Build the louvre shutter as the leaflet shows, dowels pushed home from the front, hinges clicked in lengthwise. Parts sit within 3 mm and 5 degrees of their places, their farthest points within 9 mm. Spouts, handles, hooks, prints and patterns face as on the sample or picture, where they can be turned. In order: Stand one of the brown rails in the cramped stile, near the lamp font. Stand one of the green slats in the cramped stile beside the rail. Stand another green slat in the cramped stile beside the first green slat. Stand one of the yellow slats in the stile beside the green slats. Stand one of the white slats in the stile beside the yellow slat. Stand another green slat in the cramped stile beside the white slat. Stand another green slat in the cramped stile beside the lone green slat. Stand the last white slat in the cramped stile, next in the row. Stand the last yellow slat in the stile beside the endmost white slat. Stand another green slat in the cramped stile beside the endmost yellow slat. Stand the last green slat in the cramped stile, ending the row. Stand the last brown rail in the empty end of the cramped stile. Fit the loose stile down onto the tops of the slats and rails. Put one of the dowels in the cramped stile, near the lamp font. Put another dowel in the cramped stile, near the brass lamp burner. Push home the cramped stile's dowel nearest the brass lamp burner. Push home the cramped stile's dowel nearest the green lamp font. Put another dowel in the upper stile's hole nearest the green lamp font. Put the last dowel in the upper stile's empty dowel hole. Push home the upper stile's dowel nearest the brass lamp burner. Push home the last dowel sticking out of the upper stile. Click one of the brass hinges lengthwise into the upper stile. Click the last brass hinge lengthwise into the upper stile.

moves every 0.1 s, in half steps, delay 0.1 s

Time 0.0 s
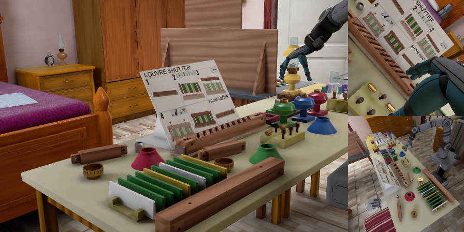C515 R602557588500600500426500567081t513490603i518589604m503590605e631492497

hold
B504502500
B515508500
B531515500
B544521500
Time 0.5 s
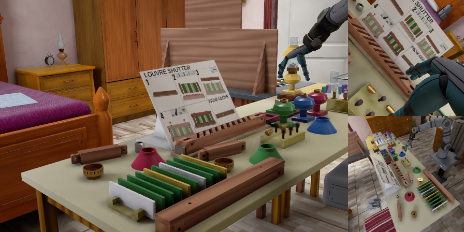C515 R599557589500600500426500567081t513490603i518589604m503590605e629492498

B551524500
B551525500
B546522500
B535517500
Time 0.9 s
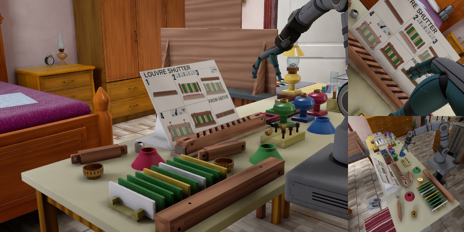C515 R576558596500600500426500567081t513490603i518589604m503590605e608492504

B520510500
hold
hold
hold
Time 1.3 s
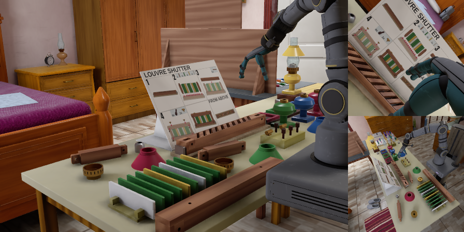C515 R568557598500600500426500567081t513490603i518589604m503590605e598492507

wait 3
Ri501500500
Rm501500500
Ri502500500m502500500
hold
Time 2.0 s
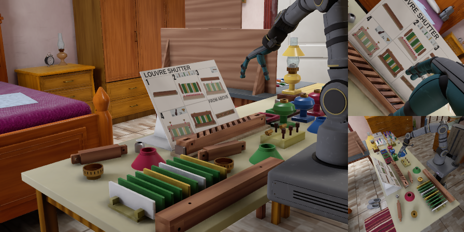C515 R569557598500600500426500567081t513490603i519589604m504590605e598492507

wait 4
R494514495493502507500t500505501i500492501m500494500
R487528489489506515500t500511501i500486501m500489500
R478548480480510524500t500511501i500486501m500488500
R472558475477512530500t500513500i500489500m500488500
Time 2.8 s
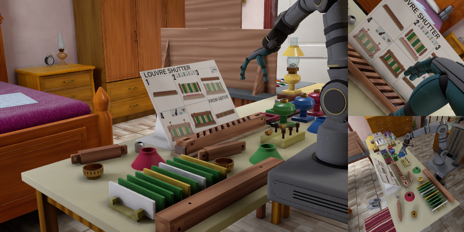C515 R568559597496600497426499568076t513494604i520582606m505585605e598492508

R471564471473512532500t500511500i500490500m500488500
R471568471473512534500t500510500i500496500m500490500
R471568471471512533500t500506500i500496500m500495500
R471568471471512535500
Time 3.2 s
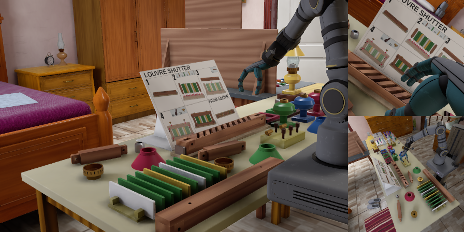C515 R562570592478596484432497573049t513508605i520569606m505570605e597494511

R469568471471512535500t501513499i500492499m500494499
R469568469473514534500t500502500i500499500m500498500
R469570469473514534500t500512498i500494499m500493498
R471570469473514534500t499495500i500503500m500502500
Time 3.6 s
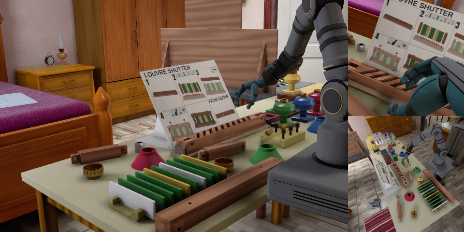C515 R556581586457585470438496578035t513517604i520564605m505565605e594497519

R471570469473512534500
R471570471473512534500t500493501
R471572471473512532500
R474570473477512528500
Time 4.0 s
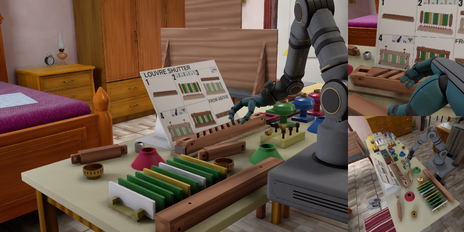C515 R551593580439569462445498584041t512513604i520566605m505567605e592503528

R482564482484508521500
R489554489491504513500
R494534495
R498516498
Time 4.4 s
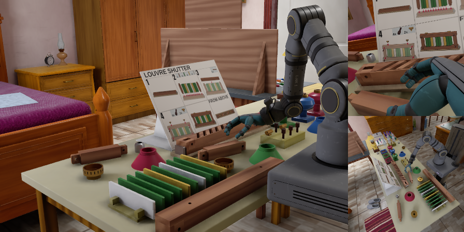C515 R547604577428555458450500586042t513512605i520567605m505567605e591512538

hold
R500500500
hold
R500502500
R500508500
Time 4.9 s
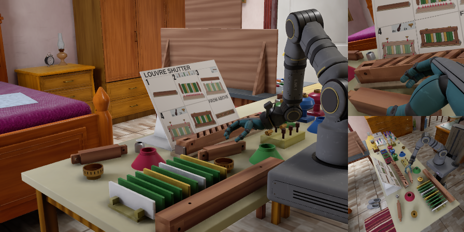C515 R546606576427554458450500587043t513512605i520567605m505567605e591513539

R502518500498502498500
R502530500
R502538500
R502540500500500500500
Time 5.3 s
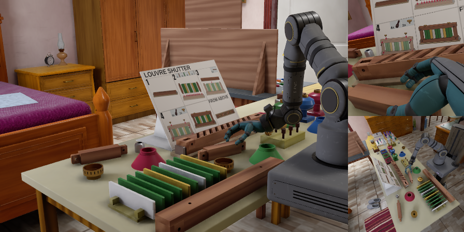C515 R547609576427555458451501587043t513512605i520567605m505567605e591515541

R500532502
R500520502
hold
R500502500
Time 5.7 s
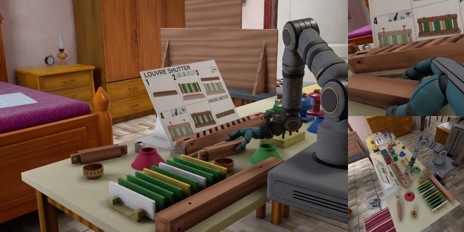C515 R547615576427555458450501587043t513512605i520567605m505567605e590519544

Rt500504500i500498500m500498500
Rt500507500i500495500m500496500
R500500500
Rt500505500i500495500m500496500
Rt500505500i500495500m500496500
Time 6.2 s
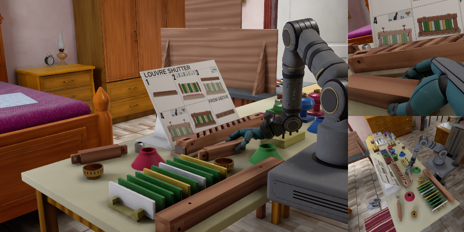C515 R547615576427555458451501587034t513517605i520563605m505564605e590520544

Rm500496500
Rt500499500i500501500m500496500
Rt500504499i500499500m500499500
Rt501511497i500495499m500497499
Rt501519495i499492498m500495498
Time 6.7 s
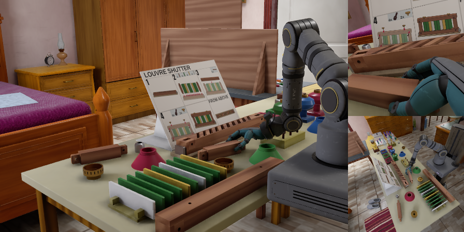C515 R547615576427555458450501587030t513518605i520561605m505560605e590520544

Rt501519495i499491498m500493498
Rm500492497
Ri499491498
hold
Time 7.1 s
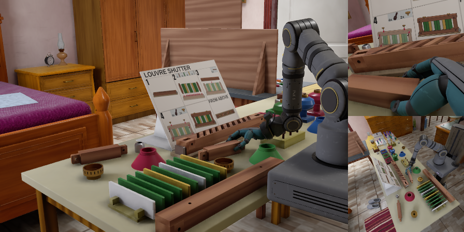C515 R547615576427555458451501587027t513521604i520560605m505561605e590520544

hold
R500478502
R503456506502500496500
R510430523509498489500
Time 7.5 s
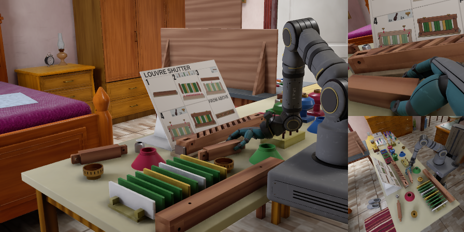C515 R547613576427555458450501587027t513521604i520560605m506561605e590519544

R516416540516496481500
R525410559523494472500
R528410567525494466500
R533414573528494462500
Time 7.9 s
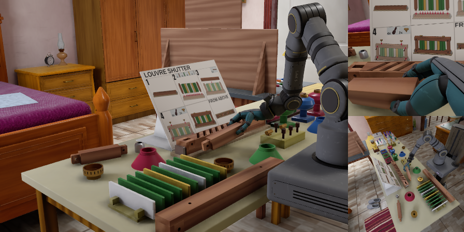C515 R550600583436567462448499586027t512521604i520560605m506561604e591509535

R533418575530494463500
R533422575530494463500
R533426575530494463500
R531432575530494463500
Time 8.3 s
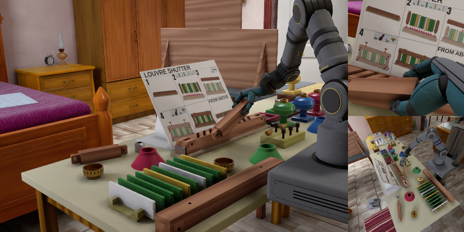C515 R557587597454585473445496583027t512521604i520560605m506561604e592502527

R533438575530494463500t503517495m499492498
R531442575530494463500
R533448573530496463500
R531454573530496463500
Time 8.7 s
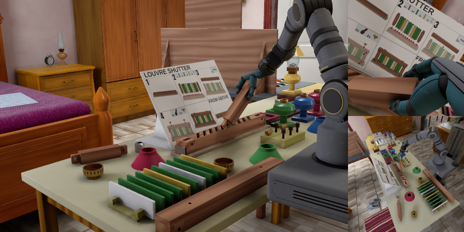C515 R563576610476596488440495580027t513521604i520560605m505560605e591501525

R531460573530494463500e477514512
R531464573530494463500
R531468573530494463500
R531474573530494463500
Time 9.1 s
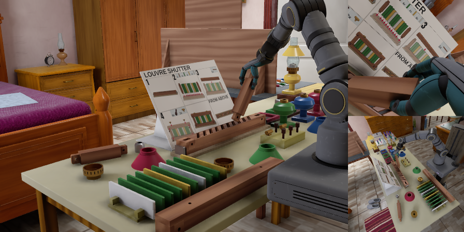C515 R570570623498600505437495577027t514521604i520560605m505560605e588503527

R533480573530494461500
R533486573530494461500
R533490573530494463500
R532496571527494464500
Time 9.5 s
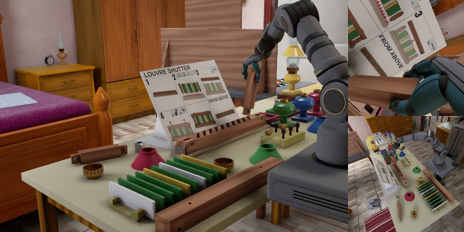C515 R576566636521595522433497574027t514521604i520560605m505560605e585507531

R530504565527496466500
R523514550521496474500t500517495m500493498
R517518532516498481500
R509514515
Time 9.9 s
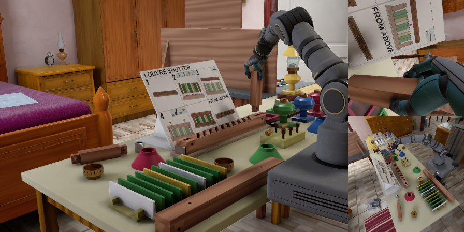C515 R582567647537586536431500572027t514521604i520560605m505560605e583513536

R504508504
hold
hold
hold
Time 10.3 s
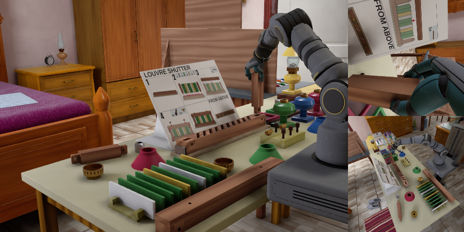C515 R582568649539584538431500572027t513521604i520560605m505561605e582514537

R500502500
R500504500
R500510498
R502512498502500502500
R502514498
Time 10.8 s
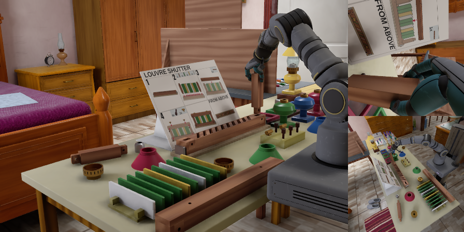C515 R582569649539584538431500572027t513521604i520560605m505561605e582514537

R502516498502502502500
R500518498
R500518498
R500516498500500500500
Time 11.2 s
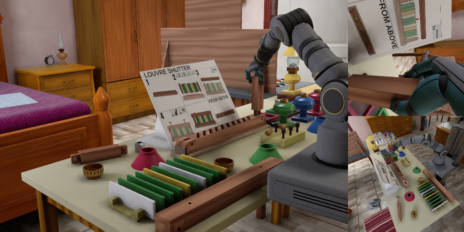C515 R583572648538584539431498573027t513521604i520560605m505561605e583514537

hold
hold
hold
R500518500t504526491i499486497m500488496
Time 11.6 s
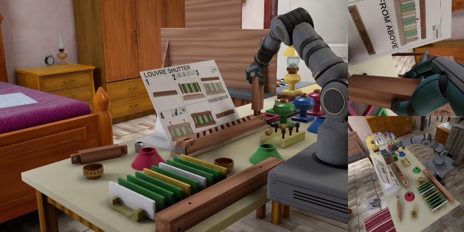C515 R583572648538583539432497573027t511521604i519560605m505560605e583513537

R500524500t505534486i498482495m500484494
R500538500t506534485m500483494
R502554500t506535484i499481494
R502560500t507535484
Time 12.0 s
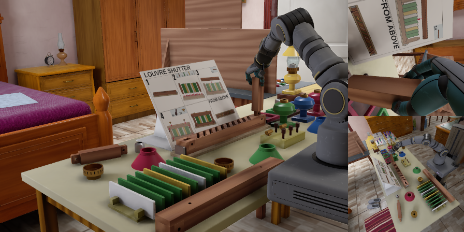C515 R583574648538583540432497573026t510522604i519559605m505560604e583513537

R502560500
R502546500
R502534500
hold
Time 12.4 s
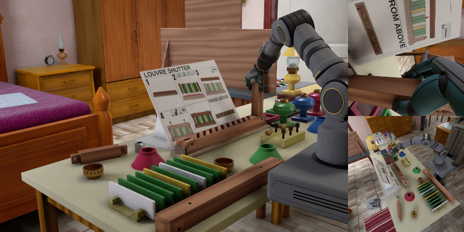C515 R583579648538583541432496573025t510522604i520560605m505561604e584514538

hold
R502516496496500500500
R503504492498500500500t505527490i498486497m500487496
R503500492t502509498i499495499m500495499
Rt500499500i500501500m500500499
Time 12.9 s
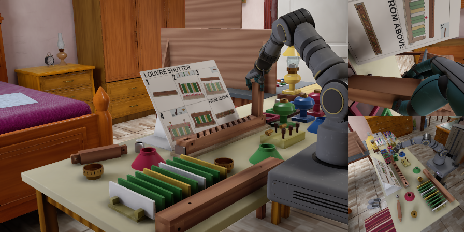C515 R583578648538583541432495573026t510522604i520560605m505561605e584514537

Rt499498500m500501500
R500504498t499498500i501501500m500501500
R500502498500500498500t500498500i500501500m500501500
R500502500t501493500i500504500m500505500
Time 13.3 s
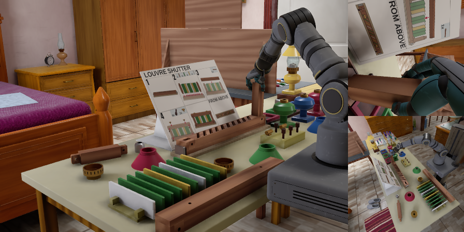C515 R583579647538583540432496573031t510520604i520563605m505564605e585513537

Rt502492500i500506500m500506500
R500500500
Rt502497500i500501500m500501500
Ri500498500m500498500
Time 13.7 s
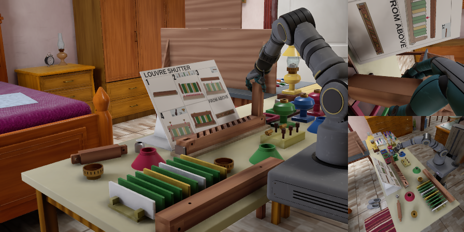C515 R583579647539583540432496573043t511513604i520568605m505569605e584513537

Rm500497500
hold
R498500502
R498496502
R491482493
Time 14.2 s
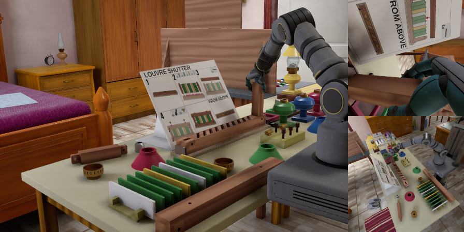C515 R583579647539583540432496573041t512513604i520566605m505567605e584513537

R483466484
R472452473498502504500
R467452467493504505500t500502500i500497500m500498500
R462468460487512513500t500508500i500491500m500492500e463490466
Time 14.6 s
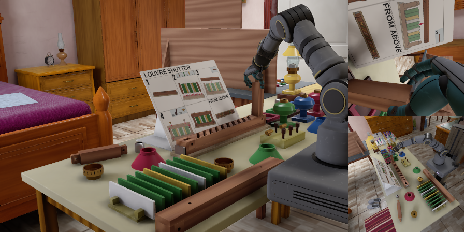C515 R580573644538583540432496573041t512513604i520566605m505566605e583511534

R456492458480518518500t500512500i500488500m500488500
R452514455476524524500i500489500m500488500
R450524457473526526500t500508500i500494500m500495500
R450530455471526527500t500502500i500497500m500496500
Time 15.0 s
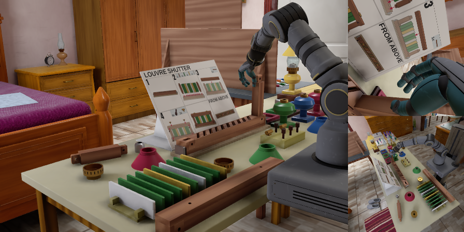C515 R572572637532591526441497581019t512523604i520554606m505555605e576510529

R450530455469526529500t500502500
R450528455469526529500t501501499i499497499
R450528453469528527500t501509497i499494498m500495498
R445530449470528523500t500501500i500499500m500499500
